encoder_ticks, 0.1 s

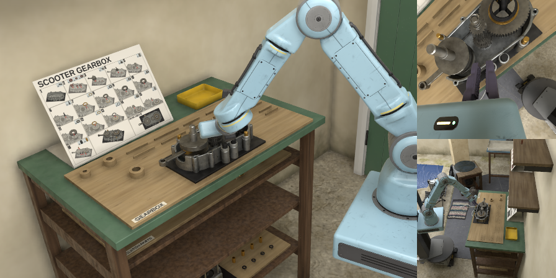R joints -16 31 7 116 -97 55 -60, 579 57 129, 52 -53 -67, -71 -70 1, 11. Torso joints 490. Camera -102 1148 847, 48 -72 -50, -85 -52 -8
1871,2402,2124,3372,947,2670,1362,11,490

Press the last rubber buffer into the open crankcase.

1877,2348,2131,3348,1017,2687,1252,45,490
